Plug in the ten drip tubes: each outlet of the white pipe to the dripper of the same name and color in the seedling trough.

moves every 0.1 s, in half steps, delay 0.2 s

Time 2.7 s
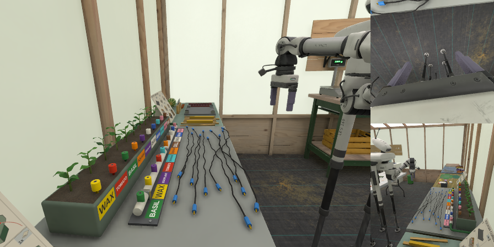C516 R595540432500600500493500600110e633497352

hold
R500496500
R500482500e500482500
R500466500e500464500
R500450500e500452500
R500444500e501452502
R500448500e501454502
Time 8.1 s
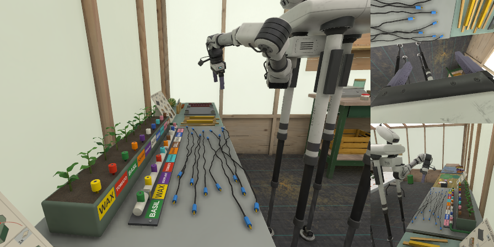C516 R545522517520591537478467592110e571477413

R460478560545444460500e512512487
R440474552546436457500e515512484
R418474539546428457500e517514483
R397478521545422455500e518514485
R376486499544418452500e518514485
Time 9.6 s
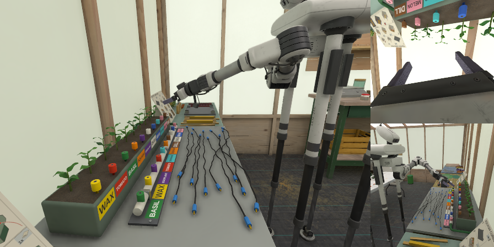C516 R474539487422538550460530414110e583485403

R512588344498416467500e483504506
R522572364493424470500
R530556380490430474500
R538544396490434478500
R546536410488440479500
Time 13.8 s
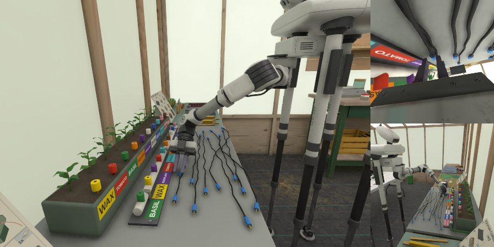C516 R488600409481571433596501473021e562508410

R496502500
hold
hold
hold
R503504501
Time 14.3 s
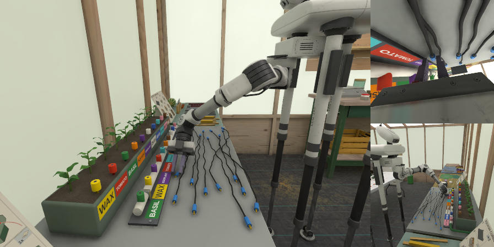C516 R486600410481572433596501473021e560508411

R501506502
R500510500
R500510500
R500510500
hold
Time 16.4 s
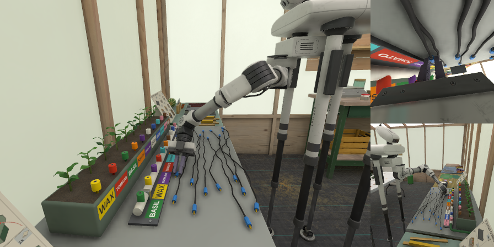C516 R487601410481571432596500474013e560509412

R501458502522482496500
R502456506526478495500
R501458508530476493500
R502458510530476495500
R500456513531478497500
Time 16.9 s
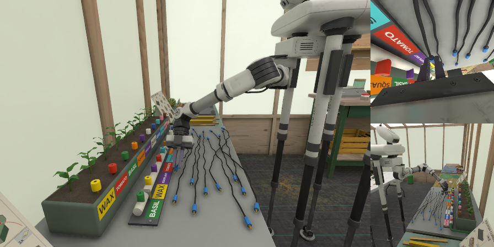C516 R486593411491582444599501486013e564505409

R502458516532478499500e512486493
R501460519532476499500e512490493
R499462522530476501500
R501464525530476501500
R499464526529476504500
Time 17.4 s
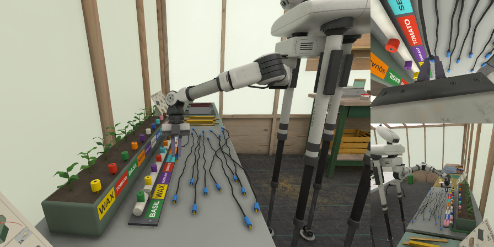C516 R487583415501594465600501505013e567502407

R499466530529478504500
R497468531530478506500
R495472534531476508500
R494474536531476508500e519512489
R491478540529478510500e517512489
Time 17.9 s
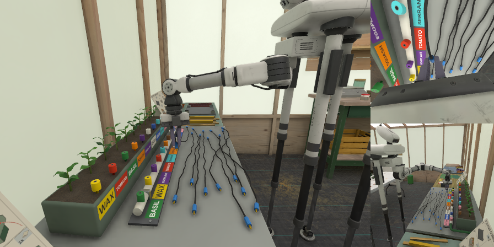C516 R486573423501600495596500527013e572505404

R488480541529478510500e515518490
R486486542528478513500e517524489
R483490540528476513500
R479496542527476515500
R474498540528478517500
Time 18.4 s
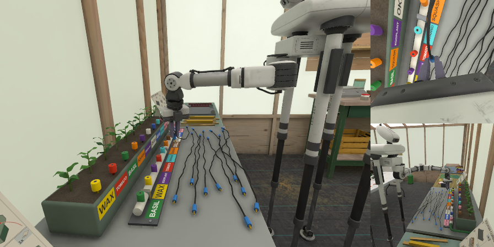C516 R484567432492598517590500544013e576508402

R471506536526478518500
R469512531526478518500
R468518529524476519500e519544495
R466522523525476521500e522548496
R466526519523478521500
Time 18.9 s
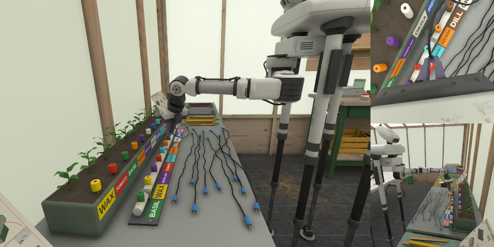C516 R476568442470588537578500563013e581521400

R473530512520480520500
R479528508518482519500
R486522503512486515500
R494514502508490510500
R496508501
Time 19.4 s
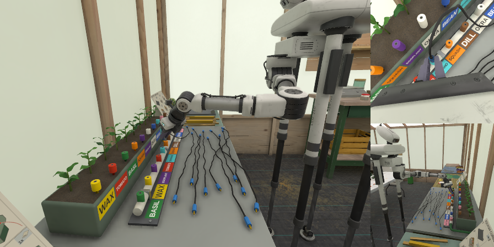C516 R469574445450575544566499575013e586532400

R500504500
hold
hold
hold
hold
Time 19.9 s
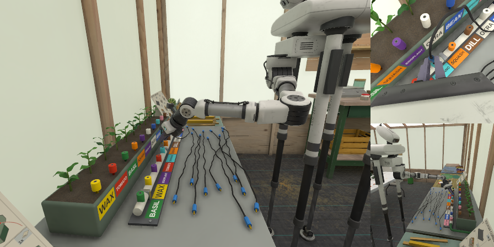C516 R468577445445571544562499578013e588536400

R500514500501500504500
R500526500502500506500
R500528500
R500518500e501508502
R500512500
R500510500
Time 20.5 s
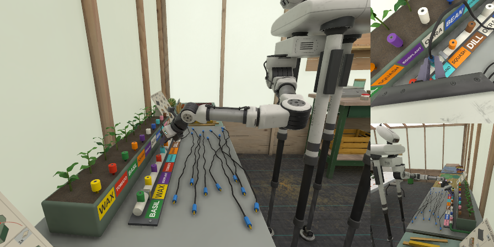C516 R468581445443569545562500578013e589540401

R500512500
R500518500
R500522500499500496500
R498528501
R499526503498500494500
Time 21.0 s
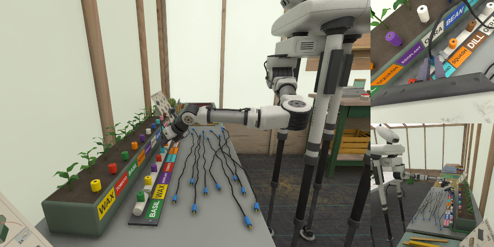C516 R469582445442568545562501578013e590541401

R499530503
R499532503495500493500
R499534503
hold
Re490496502
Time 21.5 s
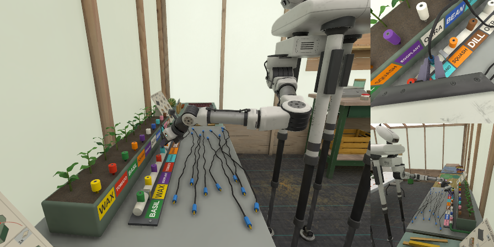C516 R469583445443569545562501578013e590542401

hold
hold
R499534503
R499536503
hold
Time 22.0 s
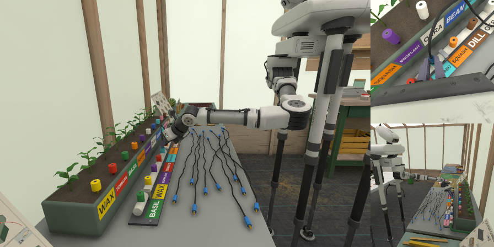C516 R469584445443569545562501579013e589541401

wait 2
R499522503
R498512501499500496500
R500504500499500498500
R500498500502500499500
R498496501
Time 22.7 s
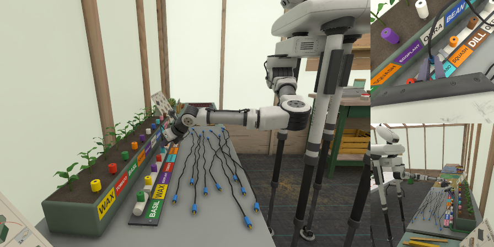C516 R469584445443569545562500579013e589541401

hold
R500496500501500502500
hold
hold
R500498500501500502514
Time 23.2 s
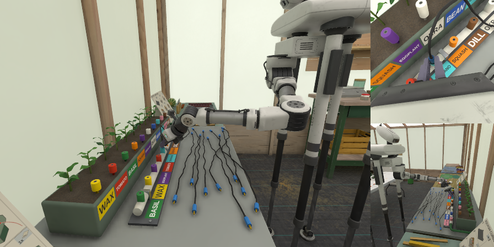C516 R469584445444569545562499578013e589541401

R500500500
R500500500500500500500
hold
hold
hold
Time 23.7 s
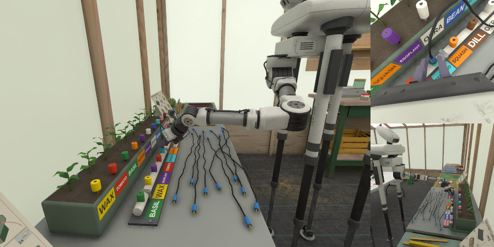C516 R468584445443569545562500578027e590542401

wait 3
R514484491498500501504
R528466483497496499500e528472483
R539450485495486493500e533444475
R545446500491476486500
R543452523489468483500
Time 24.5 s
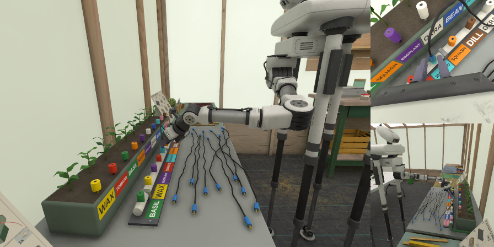C516 R471581443443569544561500579027e592539399

R534462541489466481500
R525474555490466480500
R520482561490466480500
R518488566492466479500e432448519
R516490567494466479500e426448525
